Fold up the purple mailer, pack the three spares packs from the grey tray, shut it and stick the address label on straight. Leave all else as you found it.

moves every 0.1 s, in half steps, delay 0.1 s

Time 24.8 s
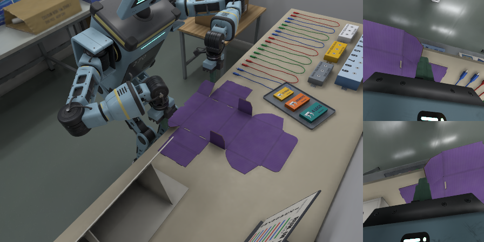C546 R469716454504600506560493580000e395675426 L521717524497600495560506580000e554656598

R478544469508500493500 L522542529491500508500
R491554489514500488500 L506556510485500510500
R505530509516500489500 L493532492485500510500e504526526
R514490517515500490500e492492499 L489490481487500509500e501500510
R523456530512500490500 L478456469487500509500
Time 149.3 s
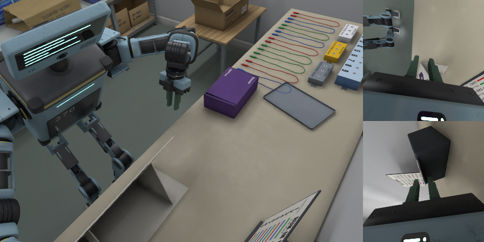C546 R448708286599515494485599509014e345700350 L478685447484597481576500435025e493662529

hold
R499508499
R500500500
R497490500
R496472501
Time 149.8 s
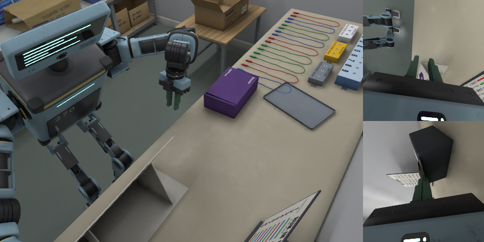C546 R448707286599515494485599509000e346699350 L478685447484597481576500435025e493662529

R492452503e473482487
R480442500e465478485
R465436493e459476485
R455422489501500499500e456470485
R448406487e452460483
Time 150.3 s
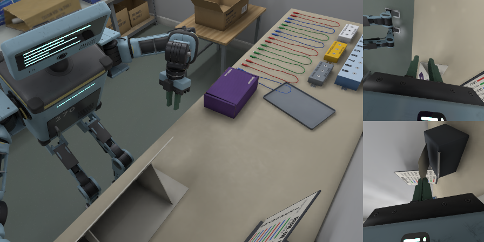C546 R442693286599516493485598509000e339695347 L478685447484597481576500435025e493662529

R443398489499504499500
R443398489499508499500
R450396490499512499500
R456392493500514497500
R463392497500514497500e462448493
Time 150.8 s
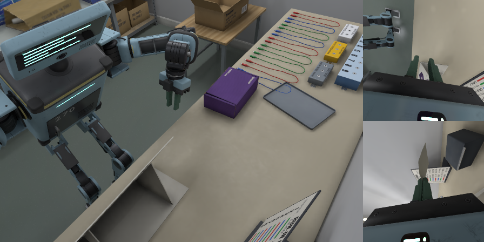C546 R428666283598515486487599509000e325684343 L478685447484597481576500435025e493662529

R469398500499514499500
R477418503497514497500
R487442504497514497500
R496470501
hold
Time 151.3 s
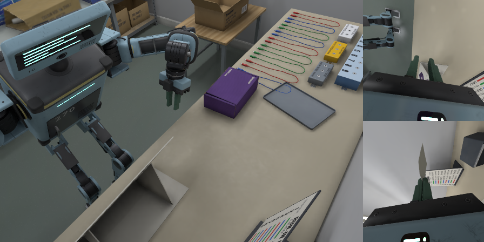C546 R422644284596512474490599509000e317674342 L478685447484597481576500435025e493662529

hold
hold
hold
B499502500
B498505501
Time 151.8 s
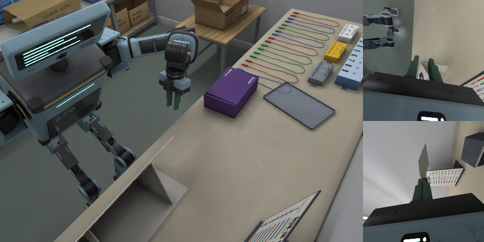C546 R422644284596512474490599509000e317673342 L478685447484597481576500435025e493662529

B497510503
R500498503 B496514504
B495518505
B494521506
B493525507
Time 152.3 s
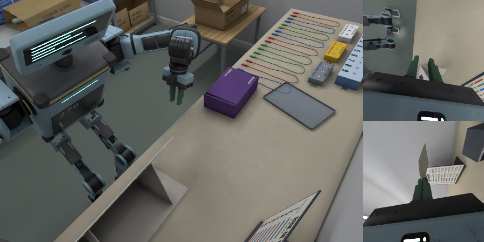C546 R427644291596512475490599509000e321673348 L482685455485597481577500436025e495662536

B492528507
B491531508
B490533509
B489535510
B489536510
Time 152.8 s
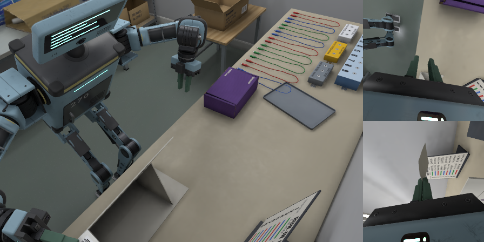C546 R440644309597512478490599509000e332673361 L489685475485597481579500438025e500662555

B489537510
B489538510
B488539511
B488539511
B489538510
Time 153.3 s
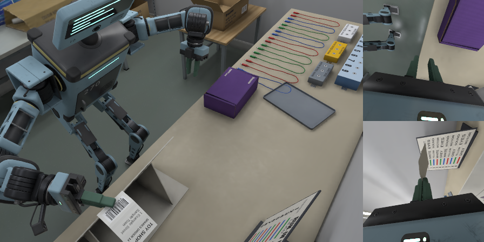C546 R455644332598512482489599508000e345673380 L498685499486597480581500442025e506662580

B489537510
B489536510
B490534509
B491531508
B492528508
